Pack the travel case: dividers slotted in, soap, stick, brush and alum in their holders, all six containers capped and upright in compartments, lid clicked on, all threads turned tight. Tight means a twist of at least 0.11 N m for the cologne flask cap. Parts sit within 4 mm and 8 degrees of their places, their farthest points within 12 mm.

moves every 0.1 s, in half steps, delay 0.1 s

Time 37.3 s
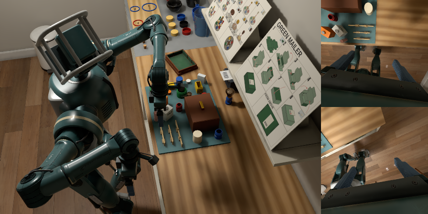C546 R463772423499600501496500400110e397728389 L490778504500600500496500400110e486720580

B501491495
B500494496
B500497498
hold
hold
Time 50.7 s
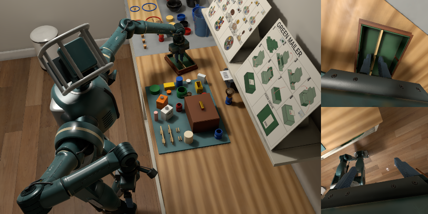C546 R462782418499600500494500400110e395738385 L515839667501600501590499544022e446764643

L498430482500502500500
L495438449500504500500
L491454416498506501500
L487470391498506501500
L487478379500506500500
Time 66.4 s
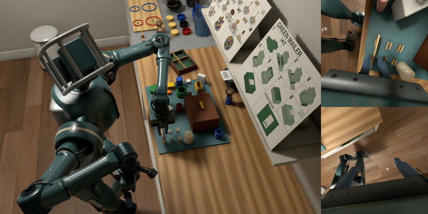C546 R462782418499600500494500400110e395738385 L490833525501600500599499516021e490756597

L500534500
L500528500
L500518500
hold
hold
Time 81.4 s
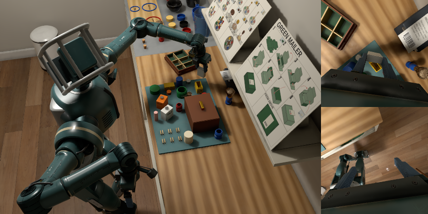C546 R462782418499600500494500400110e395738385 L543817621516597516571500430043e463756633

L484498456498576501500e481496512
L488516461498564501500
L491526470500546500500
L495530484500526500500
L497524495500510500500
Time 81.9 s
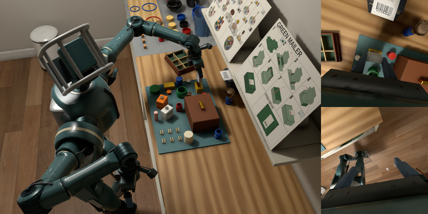C546 R462782418499600500494500400110e395738385 L540817610522598505519501402043e459756636

L499512498
hold
L500500500
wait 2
L500502500
L500506500
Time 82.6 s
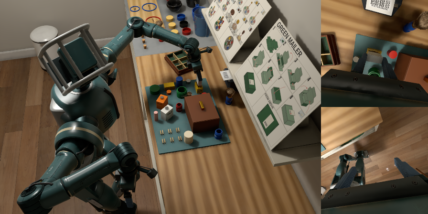C546 R462782418499600500494500400110e395738385 L540820609522598504514501401043e459757636

L500510500
L500510500
L502510499
L502510499
L500512500
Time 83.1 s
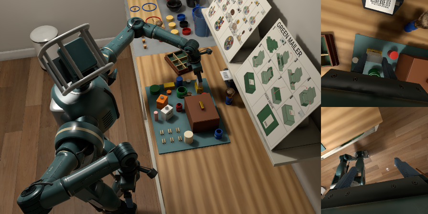C546 R462782418499600500494500400110e395738385 L540823609522598504514501401043e459758636

L498512501
L497512499
L499512498
L500512500
L501510502
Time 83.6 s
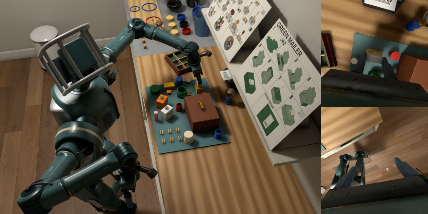C546 R462782418499600500494500400110e395738385 L540826609522598504514501401043e460759636

L500510500
L500512500
L500512500
L500512500
L500510500
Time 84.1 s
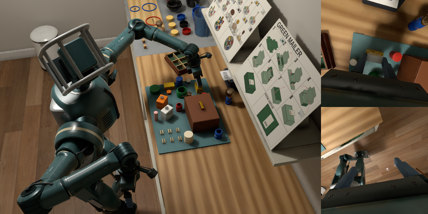C546 R462782418499600500494500400110e395738385 L540829609522598504514501401043e460760636

L500510500
L500512500
L500510500
L500506500
hold
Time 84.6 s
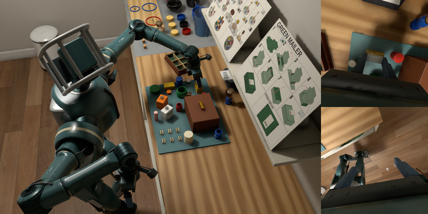C546 R462782418499600500494500400110e395738385 L540832609522598504514501401043e461761635

hold
L500502500500500500512
hold
hold
hold
L500494500
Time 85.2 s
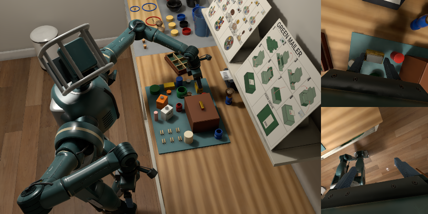C546 R462782418499600500494500400110e395738385 L540832609522598504514501401055e461761635

L500480500
L499462498500498500500
L495442491500488500500
L490432483499474503500
L482438471498454504500e506468491
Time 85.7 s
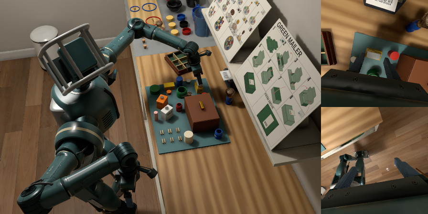C546 R462782418499600500494500400110e395738385 L539825609522597505518501402055e460759636

L476452461499438506500e515470486
L474466457499430506500e520478483
L472480454496426505500
L471492452496424505500
L471498452495426503500
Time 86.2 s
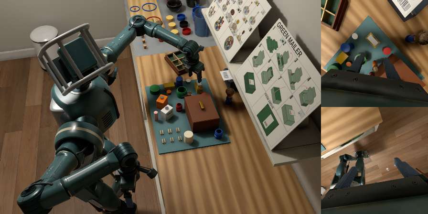C546 R462782418499600500494500400110e396738385 L532813598512598513571500429055e463753633

L472506454495428503500
L474514457495432503500
L478522464497444502500
L485526472496458500500e511500491
L490526483497474499500
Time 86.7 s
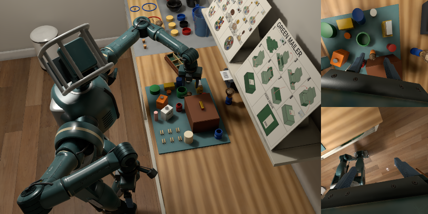C546 R462782418499600500494500400110e396738385 L526816587503599514598500480055e468752628

L496520493498488501500
L499512498
L500504500
hold
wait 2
L501512502499500498487
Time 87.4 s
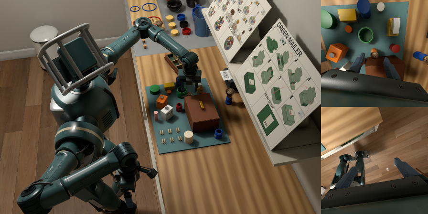C546 R462782418499600500494500400110e395738385 L525820585501599512599500488055e469753628

L501526502
L500542500
L499548498
L500540500
L500526500
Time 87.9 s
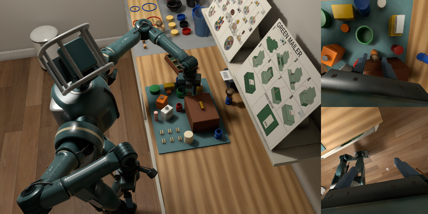C546 R462782418499600500494500400110e395738385 L525827585502599512599500488042e470756628

L500512500
L500504500
hold
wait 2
L500500500500500500460
L500500500500500500460
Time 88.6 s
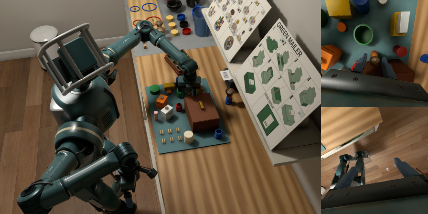C546 R462782418499600500494500400110e395738385 L525831585502599512599500488042e470757627

L500500500500500500463
hold
hold
hold
L500492500
L500476500
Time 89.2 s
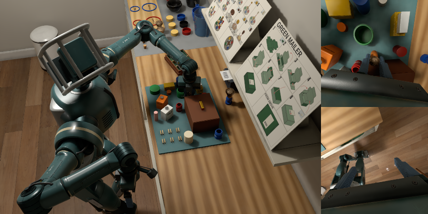C546 R462782418499600500494500400110e395738385 L525831585502599512599500488026e470757627

L502448499
L502418499
L503398493502504499500e495460496
L508392483502510499500e502454487
L517406466501516502500e515460474
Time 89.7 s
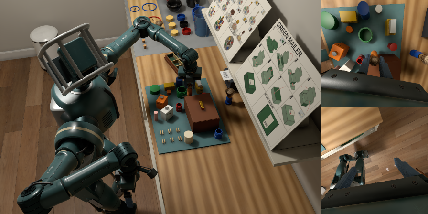C546 R462782418499600500494500400110e396738385 L526812584503599512599499486026e469752628

L529430447501526502500e532466457
L540458431501534502500
L546478418500542500500
L550492410500546500500
L551498407500546500500
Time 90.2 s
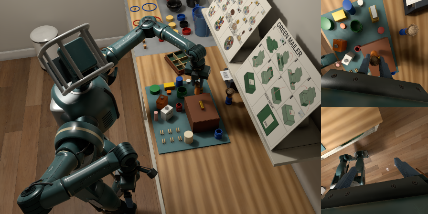C546 R462782418499600500494500400110e396738385 L535798568505599512591500458026e477744616

L551502407500546500500
L551506407499546498500
L551510407499546498500
L549514409499546498500
L548530414500544500500
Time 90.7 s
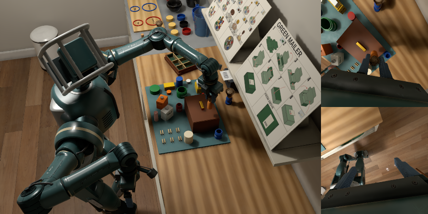C546 R462782418499600500494500400110e396738385 L548800543509599509566501425026e489746594

L543548422502540499500
L535564439501532497500
L523568460499522498500
L513560480499512498500
L505542492
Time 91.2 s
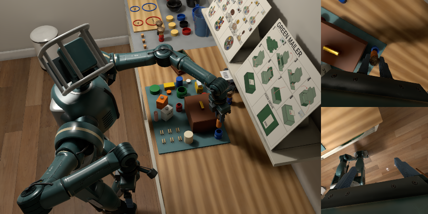C546 R462782418499600500494500400110e396738385 L557814527511599506542501409026e495754574

L501524497
L500508500500500500500
hold
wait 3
L501502502
L501508502
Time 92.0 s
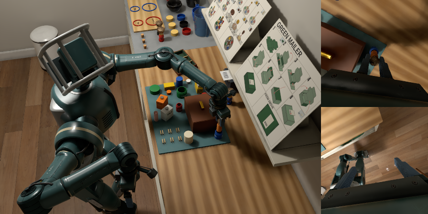C546 R462782418499600500494500400110e396738385 L557818527511599506541501409026e495758573

L501512502
L500512500
L500512500
L500512500
L500512500
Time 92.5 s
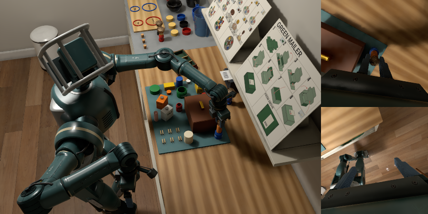C546 R462782418499600500494500400110e396738385 L557821527511599506541501409026e495759573

L500510500
L500512500
L500512500
L500512500
L500512500
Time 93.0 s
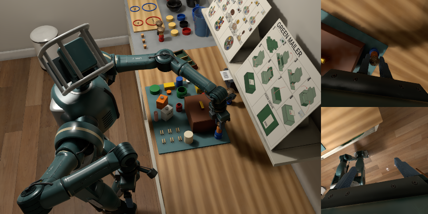C546 R462782418499600500494500400110e396738385 L557824527511599506541501409026e495761573

L500512500
L500512500
L500510500
L500510500
L500512500
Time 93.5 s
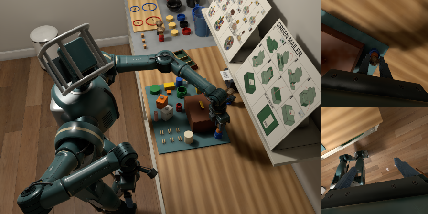C546 R462782418499600500494500400110e396738385 L557827527512599506541501409026e495762573

L500512500
L499512498
L499508498
hold
hold
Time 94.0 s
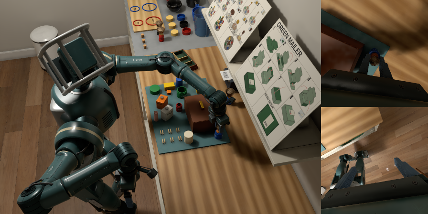C546 R462782418499600500494500400110e396738385 L557830527511599506541501409026e495764572

L500500500500500500512
hold
hold
hold
L500498500
L500486500
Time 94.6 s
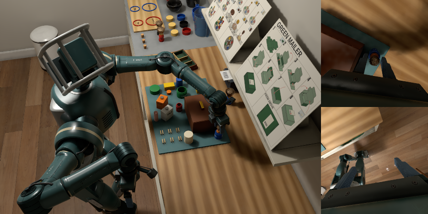C546 R462782418499600500494500400110e396738385 L557830527511599506541501409038e495764572

L500470500
L498446501
L496428500
L473430498499506503500e495454522
L442450493497512507500e494458539
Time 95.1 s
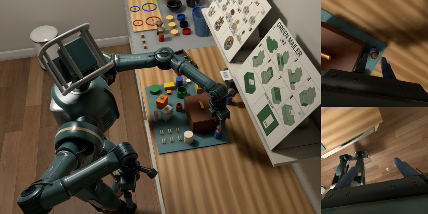C546 R462782418499600500494500400110e396738385 L556817527512599506540501409038e495758573

L411476489496518509500
L390496486497522511500
L383516485497524511500
L387534485497522511500
L413552488497518511500
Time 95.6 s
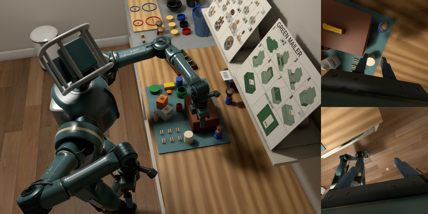C546 R462782418499600501494500400110e396738385 L534814524505600503525501403038e493752586

L441560492498512508500
L469554496
L487538498
L500520500
hold
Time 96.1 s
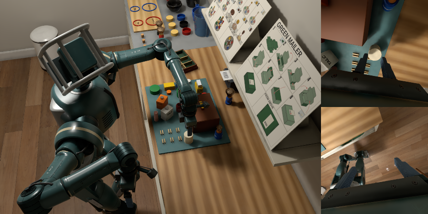C546 R462782418499600500494500400110e396738385 L520827522500600501516501401038e493758590

hold
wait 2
L500508500500502500520
L499514498
L499524498
L502528499
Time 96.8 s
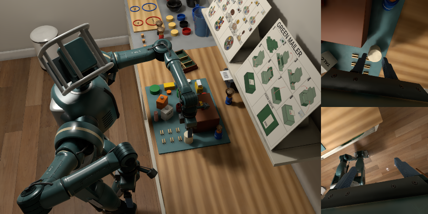C546 R462782418499600500494500400110e396738385 L521828522500600501515501401045e493759589

L500524500
L500514500
L500508500
L500502500
hold
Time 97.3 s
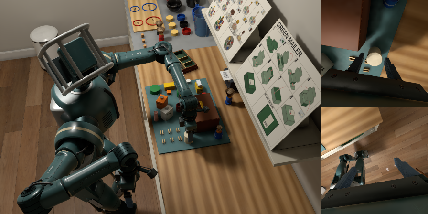C546 R462782418499600500494500400110e396738385 L521834522500600501515501401058e493762589

hold
L500500500
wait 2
L500500500500500500460
L500500500500500500460
L500500500500500500460
L500500500500500500460
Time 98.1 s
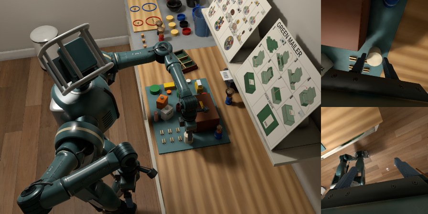C546 R462782418499600500494500400110e396738385 L521834522500600501515501401044e493762589

L500500500500500500490
L500500500500500500490
L500492500500500500490
L500476500
L500448500
L499416503e494454506
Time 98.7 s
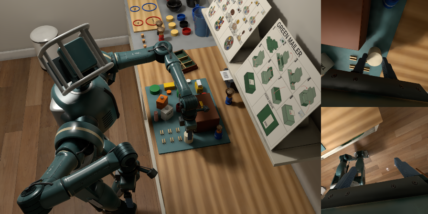C546 R462782418499600500494500400110e396738385 L521832522500600501515501401043e493761589

L501398509500498500500e490444514
L499398522500494500500e485444521
L497420542500488500500e481460538
L495448569500480500500
L496474592500474500500
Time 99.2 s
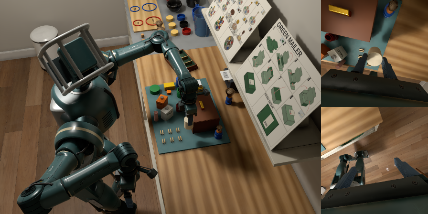C546 R462782418499600501494500400110e396738385 L520809526501600501520500402043e490748594

L493488607500468500500
L493496615501466502500
L494500616501466502500
L494502616500466500500e439506580
L494504616500466500500e436506572
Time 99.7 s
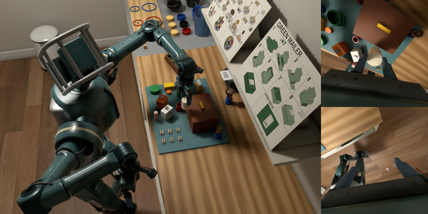C546 R462782418499600501494500400110e395738385 L519805554500600500546500411043e478749617

L493506615500466500500
L493512615501468502500
L494522612501468502500
L495536606500470500500
L495548590500474500500
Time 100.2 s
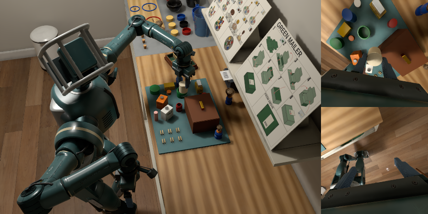C546 R462782418499600501494501400110e396738385 L517807581500600500568500427043e461753634

L495554569502480499500
L498548543502486499500
L500536519
L499522506
hold
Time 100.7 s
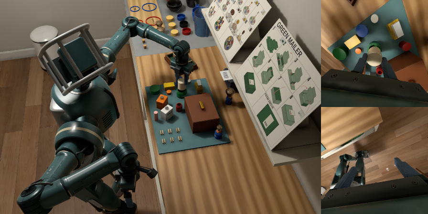C546 R462782418499600500494500400110e396738385 L516820600500600500581500441043e453759640

L500500500
hold
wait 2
L500502500
L503506501
L503510501
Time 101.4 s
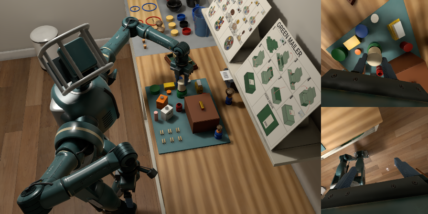C546 R462782418499600500494500400110e396738385 L516821600500600500581500441043e453759640

L500512500
L500512500
L500512500
L500512500
L500512500
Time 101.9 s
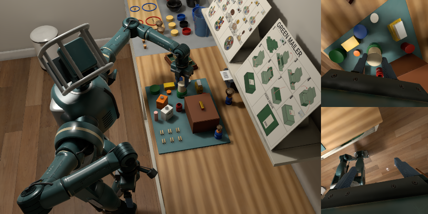C546 R462782418499600500494500400110e396738385 L516824600500600500581500441043e453760640

L500510500e503496498
L500510500
L499510498
L499512498
L500512500
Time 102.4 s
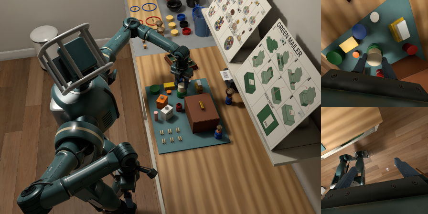C546 R462782418499600500494500400110e395738385 L516828600500600500581500441043e453760640

L500510500
L500510500
L500512500
L500512500
L500512500
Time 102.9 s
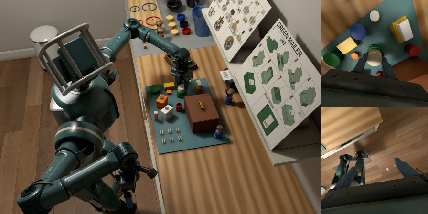C546 R462782418499600500494500400110e395738385 L516831600500600500581500441043e454761639

L500510500
L500506500
hold
hold
L500500500500500500512
hold
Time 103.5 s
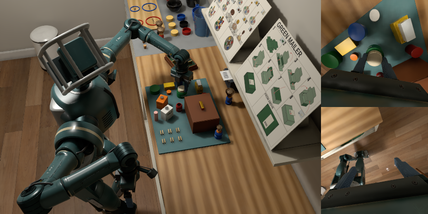C546 R462782418499600500494500400110e395738385 L516833600500600500581500441043e454762639

hold
hold
L500498500
L500486500
L499468498
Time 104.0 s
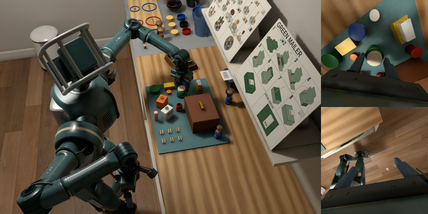C546 R462782418499600500494500400110e395738385 L516833600500600500581500441055e454761639

L492448491500504500500
L482434478500512500500
L466440455500524500500
L447454434501534502500
L436472419501542502500e505484497
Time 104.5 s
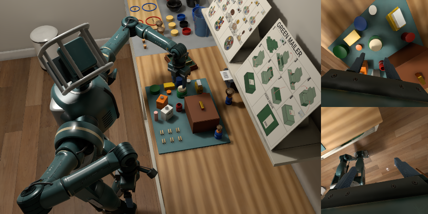C546 R462782418499600500494500400110e395738385 L512820595501600500575500434055e452759640

L431486415500544500500e514484489
L430496414498544501500
L430502414499544503500
L433510414501544502500
L435518418500542500500
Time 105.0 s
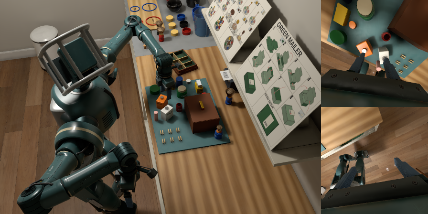C546 R462782418499600500494500400110e396739385 L493816571500600501541501409055e457756637

L445526430498536501500
L458532446498528501500e543500467
L473534467498516501500
L486526485498508501500
L495516496
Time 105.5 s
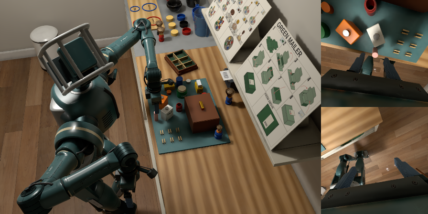C546 R462782418499600500494500400110e396738385 L482823557501600501517501401055e468755629

hold
hold
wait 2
L502508499500500500480
L502518499501500497500
L502530499
